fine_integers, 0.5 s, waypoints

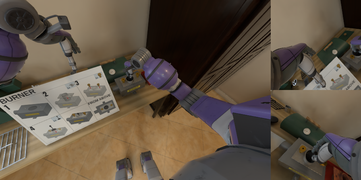R 541 -89 125, 0 0 -100, 97 23 0, 6, tips 15 34 124, 24 56 126, 7 56 125, -10 43 56. L 493 141 333, 0 0 -100, -100 0 0, 96, tips 15 12 123, 21 -106 124, 4 -106 125, -13 -107 122. Base. Head -14 56. Camera 117 -18 580, 54 -14 -83, -25 -97 0
54074,-8935,12516,-19444,-24666,-25,634,1490,3440,12392,2432,5588,12588,654,5561,12506,-987,4265,5590,49290,14070,33283,22218,-22203,-12,9600,1511,1201,12308,2107,-10567,12423,401,-10622,12529,-1250,-10689,12155,0,0,0,-2525,9744

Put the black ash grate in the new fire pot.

54074,-8935,10916,-19456,-24667,-26,0,1626,5142,11794,2206,4614,12240,619,4894,12189,-985,4269,5583,49271,14023,33272,22223,-22195,-23,9600,1510,1201,12308,2107,-10567,12423,401,-10622,12529,-1251,-10689,12155,-46,-15,-9,-2519,9737
